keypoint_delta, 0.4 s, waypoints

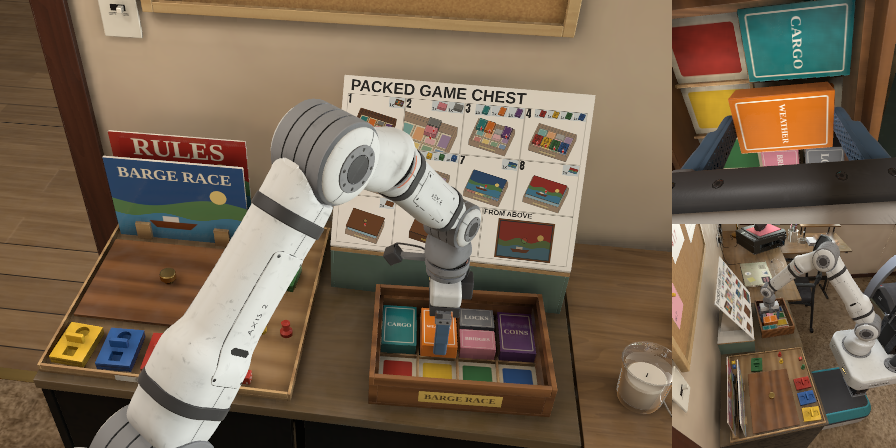R 170 956 880, -1 100 -6, 9 6 99, 90. Base. Camera 1007, 0 64 77, 100 0 0

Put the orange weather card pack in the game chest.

R500513499499499485502500515 B500500500
